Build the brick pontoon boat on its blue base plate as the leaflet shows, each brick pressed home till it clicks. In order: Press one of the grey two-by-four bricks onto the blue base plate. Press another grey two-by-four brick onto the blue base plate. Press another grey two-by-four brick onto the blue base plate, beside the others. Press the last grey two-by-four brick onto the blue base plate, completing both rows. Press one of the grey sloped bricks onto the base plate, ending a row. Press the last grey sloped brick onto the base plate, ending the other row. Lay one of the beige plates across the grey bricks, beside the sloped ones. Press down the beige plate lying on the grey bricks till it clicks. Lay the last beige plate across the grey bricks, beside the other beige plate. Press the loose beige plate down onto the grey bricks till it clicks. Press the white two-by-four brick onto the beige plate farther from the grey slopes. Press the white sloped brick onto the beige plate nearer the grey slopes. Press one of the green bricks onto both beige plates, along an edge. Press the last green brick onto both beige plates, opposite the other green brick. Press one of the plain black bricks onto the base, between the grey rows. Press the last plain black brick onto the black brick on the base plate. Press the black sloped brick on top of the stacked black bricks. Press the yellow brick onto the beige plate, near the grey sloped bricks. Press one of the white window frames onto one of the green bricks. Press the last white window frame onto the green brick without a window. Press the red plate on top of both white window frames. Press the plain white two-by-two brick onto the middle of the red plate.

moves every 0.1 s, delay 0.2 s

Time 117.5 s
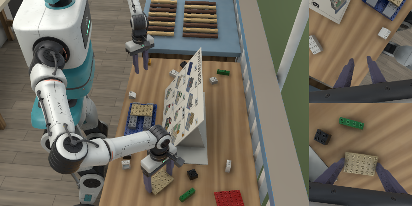C545 R502764411500600500426500433095e445668373 L484751557500600500418500443039e461658625

R469483534500515501500 L549500511500491499500e511497490
R476487544500516501500 L549503511500491499500
R483491550501516501500e522508508 L549505511500491499500
R488494553501516501500 L544508510500492499500
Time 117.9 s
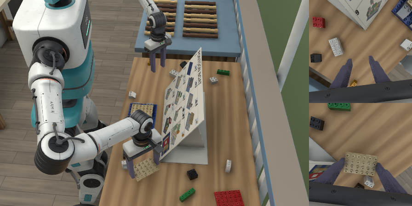C545 R488756421501600499414500449095e438663370 L505751562500600500426500433050e465658621

R493496554501517501500 L537511508500493499500
R495498554500517500500 L526515506500495499500
R497500554500517500500 L515516503500497499500
R498501554501516500500 L506510502
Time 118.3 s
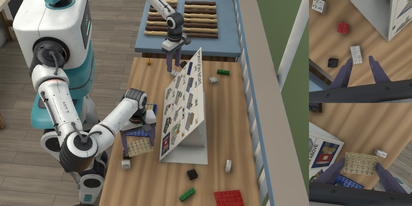C545 R484753445500600500404500472095e451669376 L523755566500600499435499424050e471661614

R499503554501516500500
R500504550501515500500 L500500500
R501505545501513500500e526515541
R501506536501509499500e518512532
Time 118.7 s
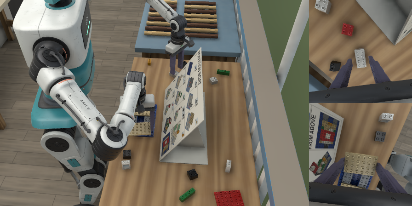C545 R483754469500600500400500496095e468681392 L526759566500600499436500423050e473663612

R501506525500505499500
R500504512
hold
R499500500501500500500
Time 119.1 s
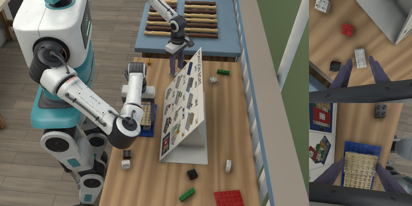C545 R483756482500600500400500508095e477687407 L526759566500600500436500423050e473663612

hold
R500501500 L500501500
R500504500 L500508500
R499506500 L499515500
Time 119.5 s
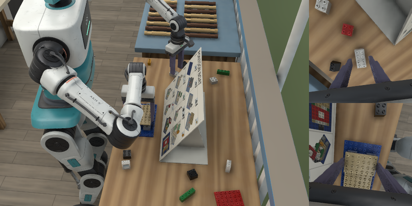C545 R483757483500600500400500508095e477687407 L526759566500600500436500423050e473663612

R499506501 L499516500e503505495
R500505502 L500513500501500500500
R500504501 L501508500
R500505501 L500505500500500500460
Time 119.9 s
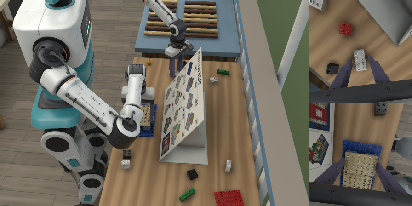C545 R483759483500600500400500508095e476688408 L526764566500600500436500423050e473665611

R500507500 L500502500500500500460
R500507500 L500500500500500500460
R500508500 L500500500500500500460
hold
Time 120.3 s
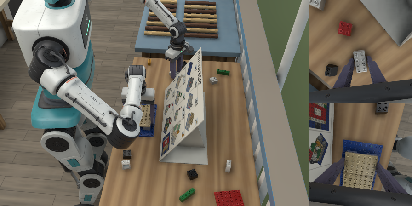C545 R483760483500600500400500508095e476689408 L526766566500600500436500423031e474666610

R500504500
R500501500
hold
hold
hold
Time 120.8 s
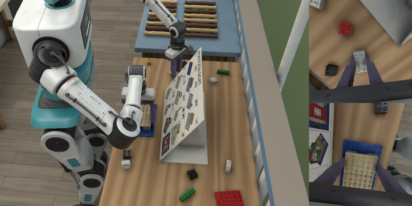C545 R483760483500600500400500508095e476689408 L526766566500600500436500423030e474666610

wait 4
L501501499
hold
hold
hold
R500501500500500500510
hold
hold
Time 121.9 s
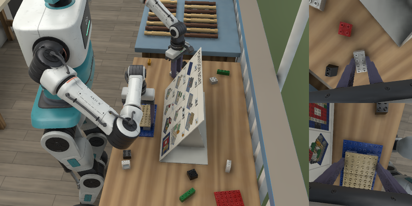C545 R483760483500600500400500508095e476689408 L526766566500600500436500423030e474666610

hold
R500496500
R500489500
R500488501500500500464
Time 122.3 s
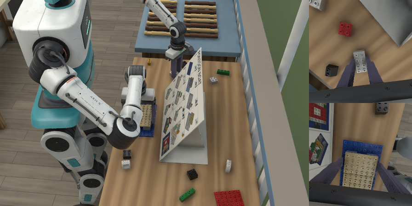C545 R483761483500600500400500508105e476689408 L526766566500600500436500423030e474666610

hold
hold
R500500500
hold
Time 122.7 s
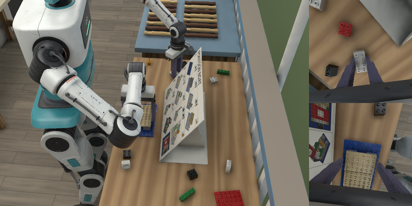C545 R483757483500600500400500508105e477687408 L526766566500600500436500423030e474666610

hold
hold
hold
R501502500
R501506500
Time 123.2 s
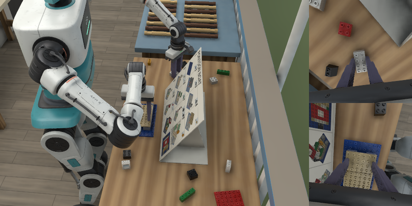C545 R483757483500600500400500508069e477687408 L526766566500600500436500423030e474666610

R500511500500500502500
R500515500500500504500
R500518500500500505500
R499518500
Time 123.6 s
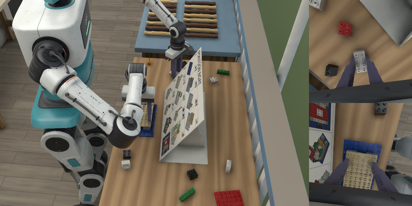C545 R483758483499600500400499508069e477688408 L526766566500600500436500423030e474666610

R499517500500500499500
R499517500500500495500
R499517500500500494500
hold
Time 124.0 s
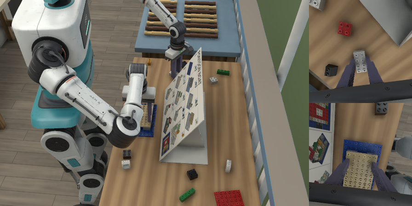C545 R483759483500600500400500508068e477688409 L526766566500600500436500423030e474666609

R499517500500500500500
R499517500500500505500
R499516500501501505500
R498517500501500504500
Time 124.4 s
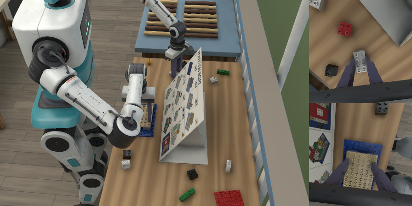C545 R483759483499600500400499508068e477688409 L526766566500600500436500423030e474666610

R498511499500500502500
R498502499500500500500
R499496499500500500500
R499496500
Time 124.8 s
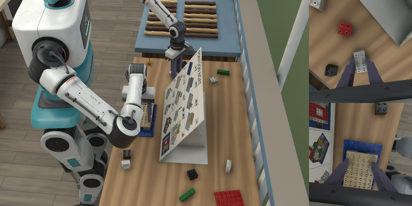C545 R483759483500600500400500508068e477688409 L526766566500600500436500423030e474667610

hold
hold
R500500500
R500497500 L500497500
